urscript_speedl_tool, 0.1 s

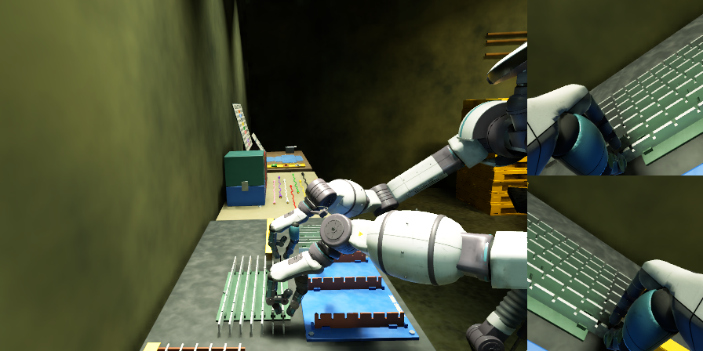R 43 512 1108, -12 99 0, -99 -12 3, 0, tips 21 43 153, 24 73 155, 9 54 93. L 33 513 785, -12 99 0, 99 12 -3, 1, tips 22 -43 153, 24 -73 155, 9 -55 93. Base. Camera 558, -1 20 98, 100 4 0

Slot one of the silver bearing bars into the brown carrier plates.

speedl(in_tool([0.001, -0.006, 0.051, -0.01, 0.02, -0.01]), a=5) # right
rq_move(255) # right
set_thumb([0.000, 0.000, 0.000]) # right
set_index([0.000, 0.000, 0.000]) # right
set_middle([0.000, 0.000, 0.000]) # right
speedl(in_tool([0.001, 0.009, 0.048, 0.00, 0.00, 0.00]), a=5) # left
rq_move(255) # left
set_thumb([0.000, 0.000, 0.000]) # left
set_index([0.000, 0.000, 0.000]) # left
set_middle([0.000, 0.000, 0.000]) # left
set_base([0.000, 0.000, 0.00])
